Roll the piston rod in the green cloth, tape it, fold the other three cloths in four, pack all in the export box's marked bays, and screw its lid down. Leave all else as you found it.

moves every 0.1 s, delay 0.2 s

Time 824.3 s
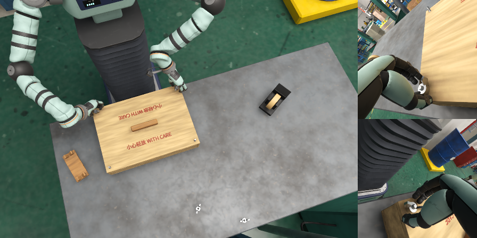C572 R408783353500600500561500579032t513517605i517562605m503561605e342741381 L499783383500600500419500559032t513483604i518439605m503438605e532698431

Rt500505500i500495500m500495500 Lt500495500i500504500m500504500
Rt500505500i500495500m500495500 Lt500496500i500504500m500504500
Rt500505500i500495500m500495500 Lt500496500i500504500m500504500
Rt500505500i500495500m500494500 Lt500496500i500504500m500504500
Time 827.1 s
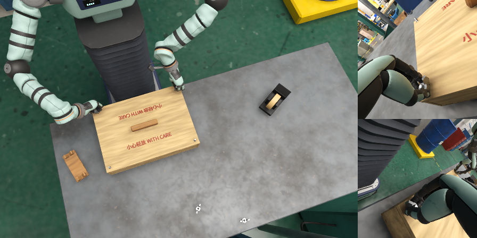C572 R408783353500600500583500556008t515528604i516549604m503549605e336744385 L499783383501600500441500581008t515473604i519451606m504454605e536698437

R501497500499516500500 L499499500500516501500
R501497499500516499500 L499499500500517500500
R501498499500517499500 L499499501500517500500e505496509
R501498499500517500500t498531484 L499499501500516500500
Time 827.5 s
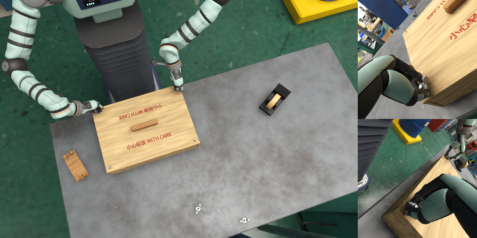C572 R408783353500600501593500537008t515528604i516549604m503549605e332746388 L500783383501600500461500592008t515473604i519451606m504454605e539697442

R501497499500517500500 L499499501500516501500
R501497499499517499500 L499499501500516501500t501469485i497526486m500510495
R500498499499515499500 L498499501500515500500
R500497499500510500500 L498498501500509500500
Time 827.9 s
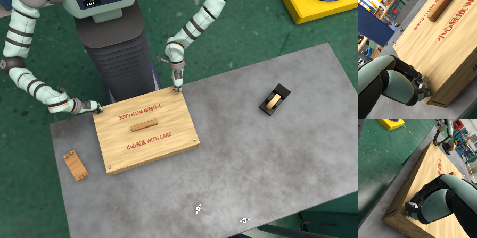C572 R408783354500600501599500513008t513528604i516549604m503549605e328747391 L500783383500600500485500599008t516473604i519451606m504454605e541695446

R500497499500504500500
hold
hold
R500498499499506500500 L499499501501506500500
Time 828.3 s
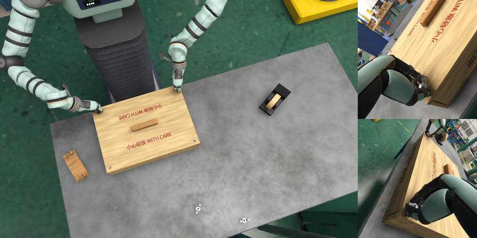C572 R408783354500600501600500504009t512528604i516549604m503550606e327747392 L499783383500600499493501600008t516473604i518451606m503454605e542695447

R500498500499513500500 L500499501501512500500e499494500
R500497500500515500500 L500499501500514500500t500470485m501509495
R500498499500515499500i500482491m501486492e498506506 L500499501500514500500
R500498499500515499500 L500499501500515500500
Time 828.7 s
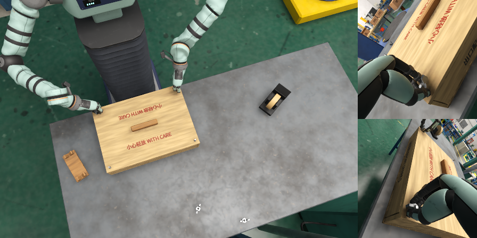C572 R408783354499600501599501490009t510528604i516548604m503551606e325748394 L499783383500600500508500600008t516473604i518451606m503455605e542693448

R501497500500515500500i499484492 L500499501500515500500
R501497500499515500500t505531484i497490495m500484491 L500499501500514500500
R501497499499515500500i497498499m500482491 L500499501501514500500t499470485
R501498499500515500500t507530485i498497498m500483491 L500499501501515500500
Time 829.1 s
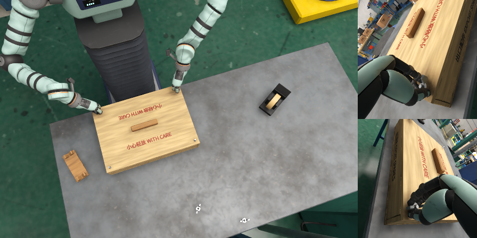C572 R408783354500600500595500468003t508529603i519536599m504552606e324750397 L499783383500600499530501596008t516473604i518451606m503455605e541690448

R501498498500515500500i499493497m503483492 L500499501500515500500
R500498498500515500500t506528486i499491495 L500499501500514500500
R500498499499515500500 L500499501500514500500
R499498498499515500500m501481490e506508505 L501499501500514499500t497470485i498527485m501508496
